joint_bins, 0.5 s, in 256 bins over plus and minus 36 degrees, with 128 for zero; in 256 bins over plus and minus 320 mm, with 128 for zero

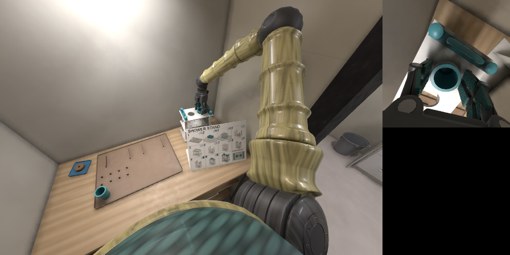R joints 136 42 2 89 -44 -49 93, 743 -589 244, 0 -1 -100, -100 2 0, 67. Torso joints 774. Base. Head -36 43. Camera 118 -49 828, 59 -42 -68, -58 -81 0

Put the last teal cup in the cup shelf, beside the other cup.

133 127 127 129 129 125 128 177 128 128 128 128 128 128
